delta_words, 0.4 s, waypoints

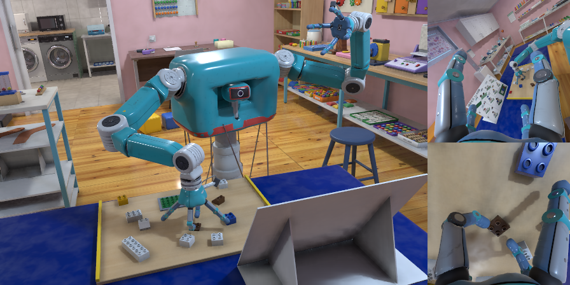R -91 628 930, 1 100 1, -16 1 -99, 42, tips 0 -28 111, 96 0 109, 0 27 111, -97 0 108. L 378 140 1301, -74 7 -66, -66 -21 72, 126, tips 0 73 123, 73 0 123, 0 -73 123, -73 0 123. Base. Camera 658, -2 37 93, 100 6 0

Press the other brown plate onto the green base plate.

R down 22 tipaway 0t500501500i500500500m500500500r501500500 B500500500
